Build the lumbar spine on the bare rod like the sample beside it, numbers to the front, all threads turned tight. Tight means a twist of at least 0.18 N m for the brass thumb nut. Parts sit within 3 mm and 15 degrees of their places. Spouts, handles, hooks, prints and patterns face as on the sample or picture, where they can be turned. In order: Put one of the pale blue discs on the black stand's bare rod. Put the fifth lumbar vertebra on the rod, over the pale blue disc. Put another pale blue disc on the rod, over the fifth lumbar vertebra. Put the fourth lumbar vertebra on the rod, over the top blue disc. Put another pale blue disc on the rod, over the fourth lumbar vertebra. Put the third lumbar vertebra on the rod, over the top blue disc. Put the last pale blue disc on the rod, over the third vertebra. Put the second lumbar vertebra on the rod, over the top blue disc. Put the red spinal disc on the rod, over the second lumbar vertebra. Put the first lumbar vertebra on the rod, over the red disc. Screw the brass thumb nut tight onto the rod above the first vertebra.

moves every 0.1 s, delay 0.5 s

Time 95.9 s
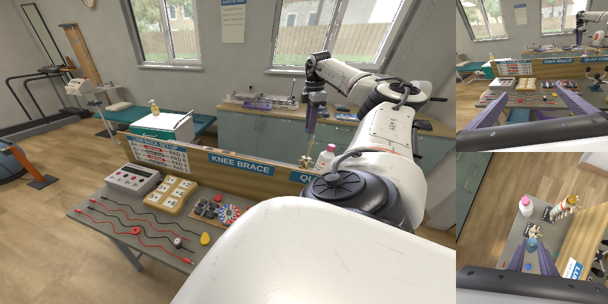C535 R596575405518598498488500401029e592526334 L425569262522535591598494479128e434603158 E442534

R510505499
R507507499
R504507500
R501508500
R500511500
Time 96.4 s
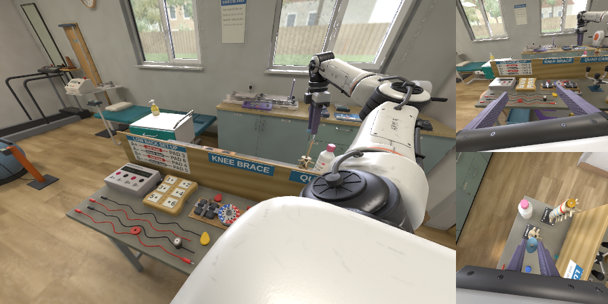C534 R600576405517598498487500401029e593525333 L425569262522534591598494479128e434603159 E442534

R500513500
R499514500
R499515501
R499521500
R498529501
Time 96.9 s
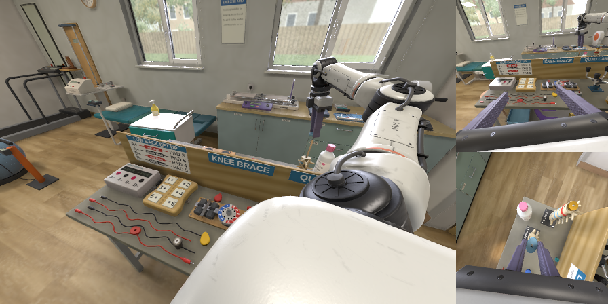C534 R603580405518598498486500401029e594526332 L425569262522534591598494479128e434603159 E442534

R498534501
R498537501
R498536501
R498531501
R498521501
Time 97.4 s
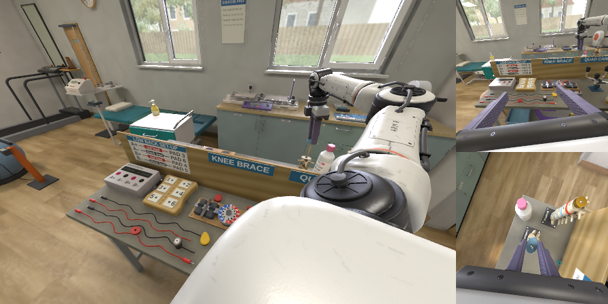C534 R603590405518598498486500401029e595527331 L425569262522534591598494479128e434603159 E442534

R498512501
R498505501
R498502501500500501513
hold
hold
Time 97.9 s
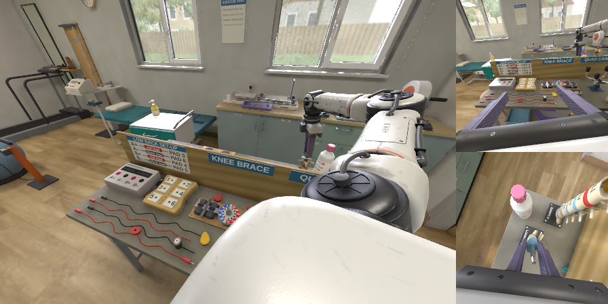C534 R603608404518598498486500401029e595530332 L425569262522534591598494479128e434603159 E442534

hold
hold
hold
hold
hold
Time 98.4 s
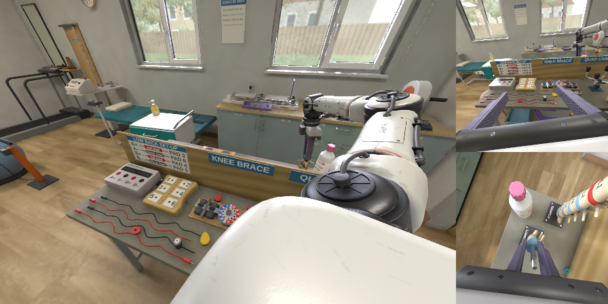C534 R603610405517598498486500401030e594530333 L425569262522534591598494479128e434603159 E442534

R500492500
R498483500500499499500
R490475501500496499500
R481472503500492499500e500498501
R474482506500487498500e497502505
R470496510500483498517e494505507
R471504514500481497500
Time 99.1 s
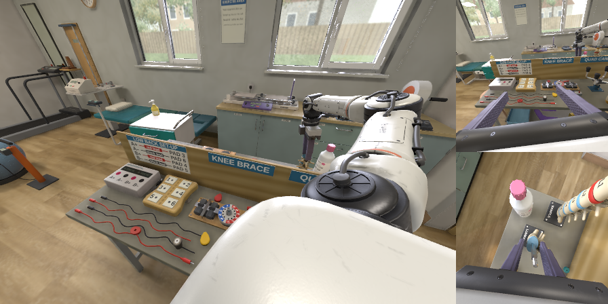C535 R602609405517599498486500401042e594530332 L425569261522535591598494479128e434603158 E442534

R472507516500481497500
R473509516500482498500
R474510516501482498500
R475511516502481498500
R474512516501481498500
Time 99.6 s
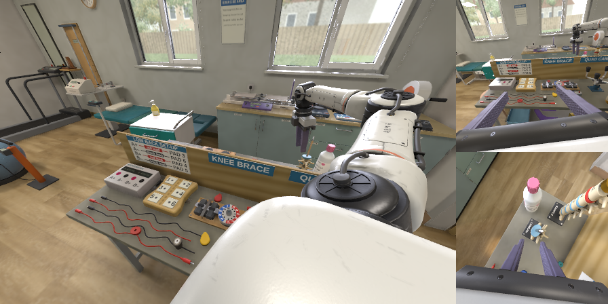C534 R591599408520598501506500400042e594530333 L425569262522534591598494479128e435603158 E442534

R474512516501481498500
R474512517502481498500
R474512517502482498500
R474513517502482498500
R474515517503481498500
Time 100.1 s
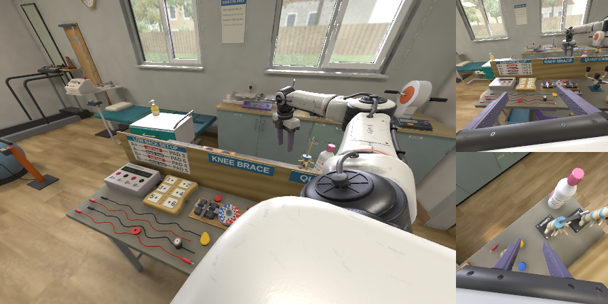C535 R576604416523597510541500409059e587534339 L425569262522535591598494479128e435603158 E442534

R475518517503481498500
R475525516502482499500
R476532515502484499500
R485538509502490500500
R494539504501496500500
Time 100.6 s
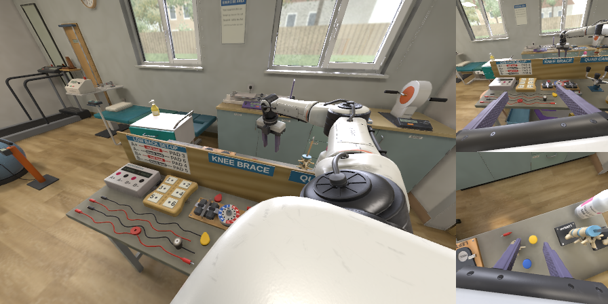C534 R562611426521596521571499429059e580539345 L425569262522535591598494479128e435603158 E442534

R499529501
R500518500
R500508499
R500502500
hold
